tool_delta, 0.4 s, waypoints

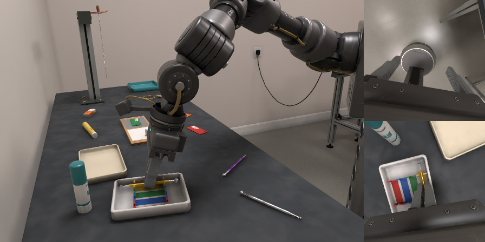R -77 308 513, -31 95 -5, -15 0 99, 4. L 523 171 509, 0 100 0, -90 0 43, 110. Camera 330, -1 34 94, 100 4 0

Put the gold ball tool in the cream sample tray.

R513505472501500498496 L500500501
